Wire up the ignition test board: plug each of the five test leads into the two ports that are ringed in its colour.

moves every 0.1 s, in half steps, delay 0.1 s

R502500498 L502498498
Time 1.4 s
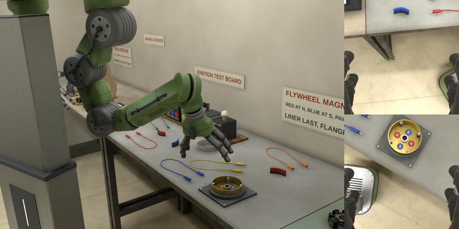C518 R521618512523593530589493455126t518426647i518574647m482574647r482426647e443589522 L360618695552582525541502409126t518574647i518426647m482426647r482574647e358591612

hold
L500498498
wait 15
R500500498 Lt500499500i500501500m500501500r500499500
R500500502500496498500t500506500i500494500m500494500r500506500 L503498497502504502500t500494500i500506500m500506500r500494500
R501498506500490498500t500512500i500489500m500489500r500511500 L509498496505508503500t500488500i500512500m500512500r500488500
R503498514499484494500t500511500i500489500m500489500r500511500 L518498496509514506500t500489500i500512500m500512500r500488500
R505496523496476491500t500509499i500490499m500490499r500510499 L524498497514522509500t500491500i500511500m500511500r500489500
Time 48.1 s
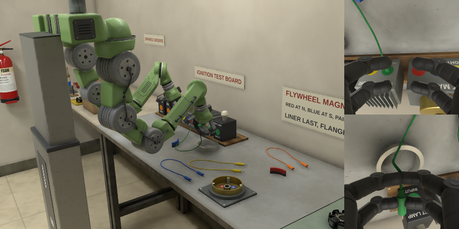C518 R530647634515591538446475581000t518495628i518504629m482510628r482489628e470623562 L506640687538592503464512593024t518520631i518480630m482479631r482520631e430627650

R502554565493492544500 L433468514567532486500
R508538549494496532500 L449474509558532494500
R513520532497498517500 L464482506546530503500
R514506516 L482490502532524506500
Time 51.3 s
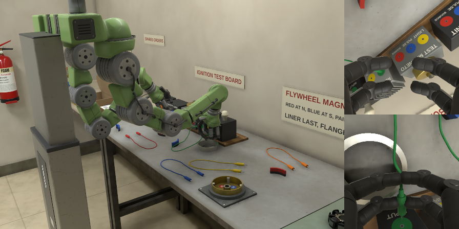C518 R533659650480593532452463579000t518495628i518504630m482510628r482489628e489614579 L491632692554576537500455590024t518520631i518480630m482480631r482520631e408634635

R507496503
R504498501
R500500500
hold
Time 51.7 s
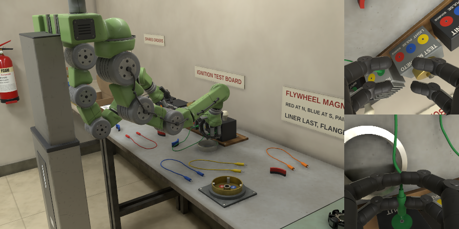C518 R534658651480593532452463579000t518495629i518504630m482510628r482489628e490613580 L491632692554576537500455590024t518520631i518480630m482480631r482520631e408634635

hold
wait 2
R500498500
R504498501
R507500503
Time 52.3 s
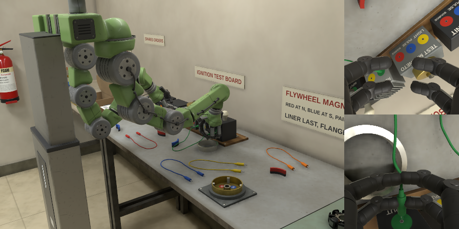C518 R535658651480593532452463579000t518495628i518504630m482510628r482489628e490612580 L491632692554576537500455590024t518520631i518480630m482480631r482520631e408634635

R509498504
R509498504
R509498504
R509498506
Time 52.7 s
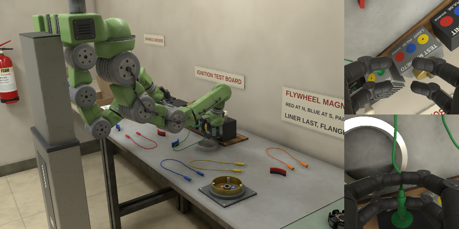C518 R536658652480593532452463580000t518495628i518504630m482510628r482489628e492611581 L490632692554575537500455590024t518520631i518480630m482480631r482520631e408634635

R512498508
R511498506
R514498507
R516498509
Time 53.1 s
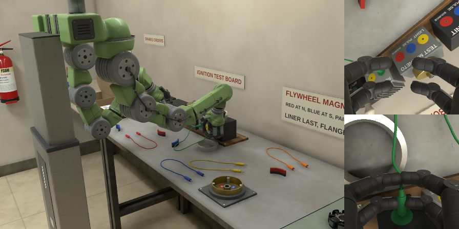C518 R538658653480593532452462580000t518495628i518504630m482510628r482489628e493610582 L490632692554575537500455589024t518520631i518480630m482480631r482520631e408634635

R519498510
R518498508
R521498512
R525498513
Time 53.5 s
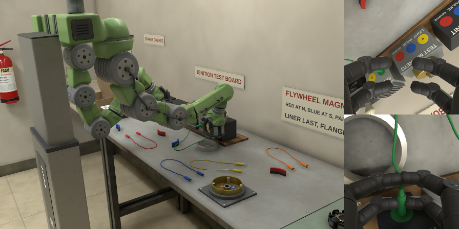C518 R539658654480593532453462580000t518495628i518504630m482510628r482489628e495609583 L490631691554575537500455589024t518520631i518480630m482480631r482520631e408634635

R502502502500500500500
R502500500
hold
hold
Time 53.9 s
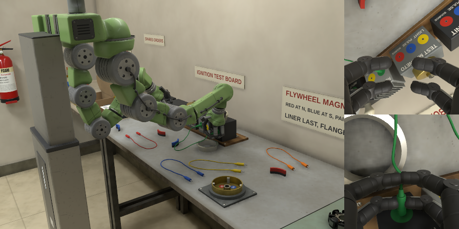C518 R539659654480593532453462580000t518495628i518504630m482510628r482489628e494610583 L491632692554576537500455590024t518520631i518480630m482480631r482520631e408634635

hold
hold
R500500500500500500500
hold
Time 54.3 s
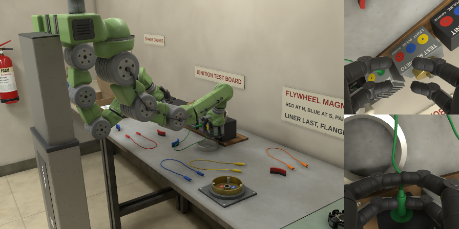C518 R539658654480593532453462580000t518495628i518504630m482510628r482489628e494610583 L490632692554575537500455590024t518520631i518480630m482480631r482520631e408634635

hold
hold
R498498498500500500500
hold
hold
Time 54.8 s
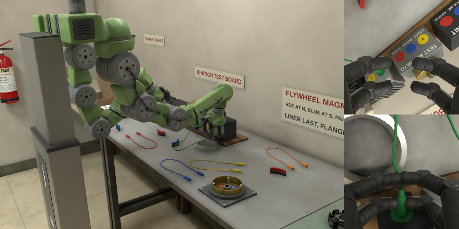C518 R539658654481593533453462580000t518495628i518504630m482510628r482489628e493610582 L491632692554576537500455590024t518520631i518480630m482480631r482520631e408634635

hold
Ri500466464r500534470 Lt500501500i500499500m500499500
Rt501517486i500473475m500473479r500528479
Rt500501497i500493492m500491494r500511494
Rt500488502i500513501m500507502r500494502
Rt500485502i500517501m500511502r500491502
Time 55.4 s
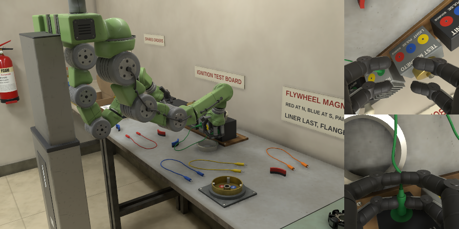C518 R539658654481593533453462580000t519494629i518504629m482510628r482489628e493610582 L491632692554576537500455590026t518521631i518479630m482479631r482520631e408634635

Rt500486502i500519502m500512502r500490502
Rt500494501i500510501m500507501
Rt500499500i500502500m500502500r500498500
R500498498t500502500m500499500
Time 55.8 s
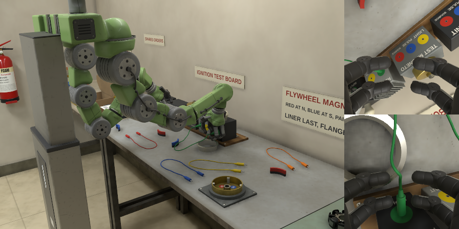C518 R538658654481593532453462580027t518478630i518522630m482521630r482479630e493610582 L491632692554576537500455590026t518521631i518479631m482479631r482520631e408634635

R502496498r500501500
R505490497t500501500i500499500
R507480492
R503468487
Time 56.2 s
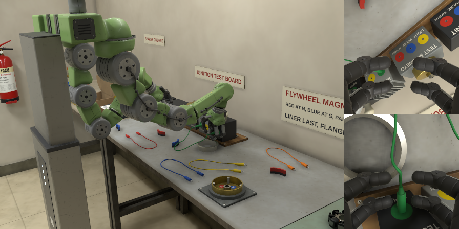C518 R539657653481593533453462580024t518480630i518520630m482520630r482480630e494610582 L491632692554576537500455590026t518521631i518479631m482479631r482520631e408634635

R500460480500500498500 L499498494
R499458474499500496500 L498496488500500498500
R491456459503502485500 L497494476497502497500
R481452441505506474500 L499492467495502497500
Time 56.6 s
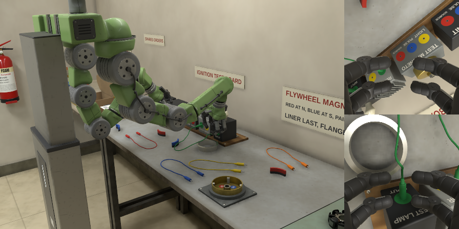C518 R540649649483593533452463580024t518480630i518520630m482520630r482480630e493609581 L490632690554575537500456590026t518521631i518479631m482479631r482520631e408634635

R469450421507518466500 L500488459495502495500
R464448407510530461500 L498488453495502495500
R461448402514540462500 L498488451495504495500
R461448402519546465500 L500488453493504495500
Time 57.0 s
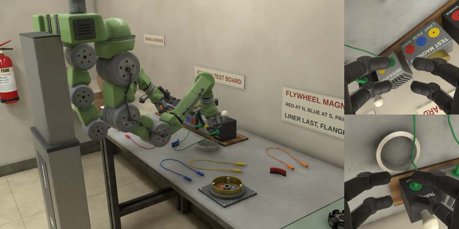C518 R534638632514591539457470585024t518480630i518520630m482520630r482480630e477619567 L490629681557575533500459591026t518521631i518479631m482479631r482520631e405634633

R464452405524548470500 L501488455492504493500
R467456413528546476500 L501490455492502493500
R474466434526542486500 L500492459495502495500e483494489
R483478459524536497500e465506469 L500492463495502495500e482488492
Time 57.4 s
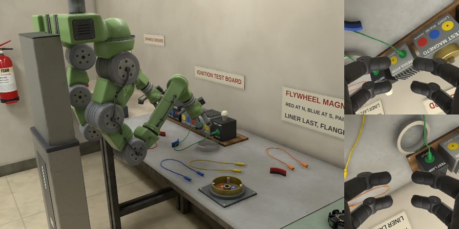C518 R528628613546577544480460590024t518480630i518520630m482520630r482480630e455627548 L491627672561574528500464593026t518521631i518479631m482479631r482520631e403634631

R492490481519528504500e477510480 L500494473495502497500e486494493
R499498494511518506500e490504492 L501496484498502498500e495498497
Le500500498
hold
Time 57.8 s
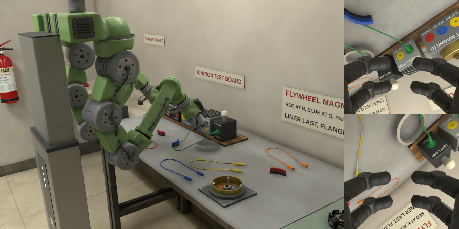C518 R527626609552573544497450586024t518480630i518520630m482520630r482480630e449629543 L491626667563573526501466594026t518521631i518479631m482479631r482520631e400633629

R498500500500500500500 L498498498
hold
hold
hold
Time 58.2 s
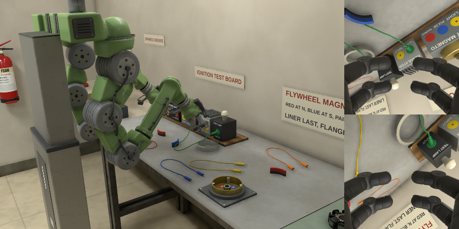C518 R527626609552573544497450586024t518480630i518520630m482520630r482480630e449629543 L491626666563573526501466594026t518521631i518479631m482479631r482520631e400633629

B502497491
B505491474
B508485456
B510481444
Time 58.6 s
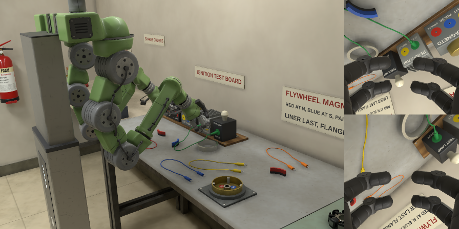C518 R530625603554573541501450587024t518480630i518520630m482520630r482480630e449629541 L497626662564573522506466594026t518521631i518479631m482479631r482520631e403633629

B510479440
L502500498500500500500 B509480445
B508485458
B505492476
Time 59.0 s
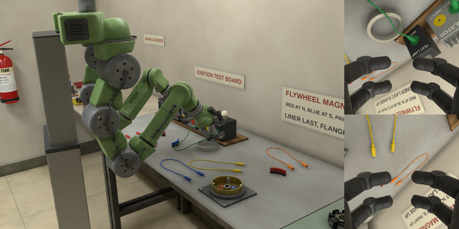C518 R542626576560573532516450585024t518480630i518520630m482520630r482480630e450629529 L519626639567574512521466592026t518521631i518479631m482479631r482520631e419633624

hold
hold
hold
hold
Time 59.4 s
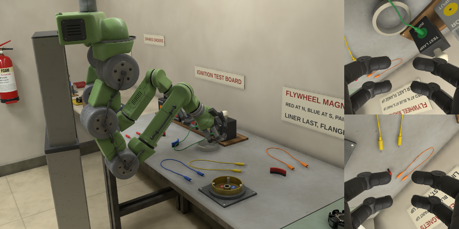C518 R542626573561573531518450585024t518480630i518520630m482520630r482480630e450629526 L521626637567573510524466591026t518521631i518479631m482479631r482520631e423633622

hold
hold
hold
hold
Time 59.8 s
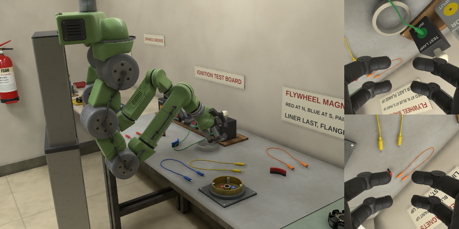C518 R542626572561573531518450584024t518480630i518520630m482520630r482480630e451629526 L521626636567573510524466591026t518521631i518479631m482479631r482520631e423633622

hold
R508502482496502499500t500499500i500501500m500501500r500499500 L504498491498500502500
R520506459491504498500 L515500476497500505500
R535512433487506499500 L534506456496502511500
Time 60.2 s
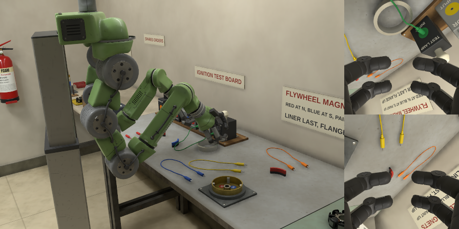C518 R543626570561574529518451585024t518480630i518520630m482521630r482479630e451629527 L522626635567574509524467591026t518521631i518479631m482479631r482520631e424633622

R547516414481508498500 L546514439493502516500
R553516405479508496500 L556528427490502519500
R550516408481508496500 L560546418488504519500
R538514429485506497500 L562556415490504521500
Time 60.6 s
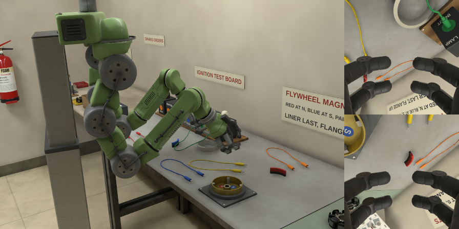C518 R554630551564575516522462590025t518479630i518521630m482521630r482479631e453629528 L532631621557582504529476593026t518521631i518479630m482479631r482520631e437631622

R525508452489506498500 L562562415490504521500
R511502475 L560564418488504519500
R501498494496502499500 L557564422488504519500
R498498500 L548560435491502516500
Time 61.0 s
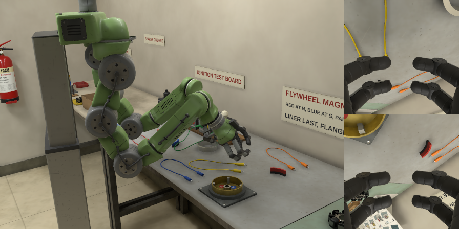C518 R559631542565576510524468591026t518479630i518521630m482521630r482479631e456629528 L545645603544590496534487593026t518521631i518479630m482479631r482520631e451629618

L537554451492502510500
L521542473495502505500
L506526491
L500512498
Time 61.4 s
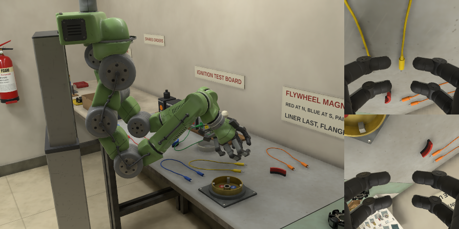C518 R559632542565576509525468592026t518479630i518521630m482521630r482479631e456629528 L552656594536593493536493593026t518521631i518479630m482479631r482520631e459626614

L498504500498500498500
hold
hold
hold
